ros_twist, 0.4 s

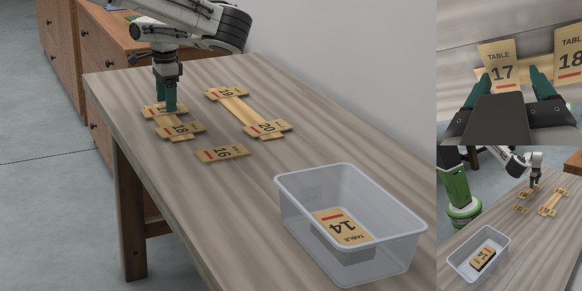R 629 268 841, 0 -1 -100, -3 -100 1, 76. Base. Camera 113 -1282 1498, 36 82 -44, 92 -40 0

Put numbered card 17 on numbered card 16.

twist: {linear: {x: -0.005, y: 0.027, z: 0.000}, angular: {x: 0.00, y: 0.00, z: 0.00}}
gripper: {position: 0.076}
cmd_vel: {linear: {x: 0.000, y: 0.000}, angular: {z: 0.000}}
